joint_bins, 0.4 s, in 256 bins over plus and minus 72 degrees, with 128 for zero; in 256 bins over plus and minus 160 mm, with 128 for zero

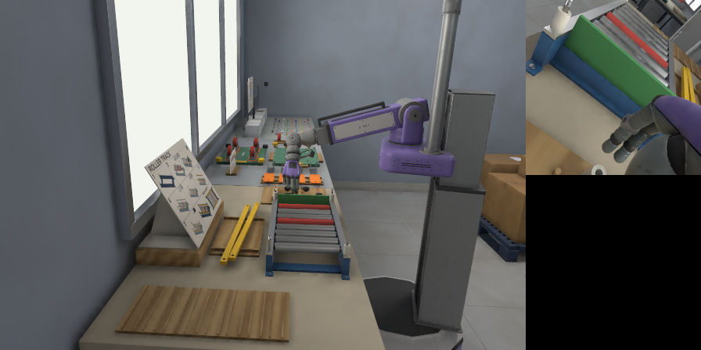R joints -14 74 32 38 -76 -98, 492 221 58, 0 0 -100, -20 98 0, 30, tips 15 26 122, 23 70 122, 6 70 123, -9 32 78, -18 32 70. Torso joints 700. Base. Camera 132 1820 633, 29 -91 -29, -95 -31 1

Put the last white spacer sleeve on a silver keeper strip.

128 124 133 129 131 125 28 128 136 128 128 120 128 128 121 128 128 128 128 128 128 128 128 128 128 128
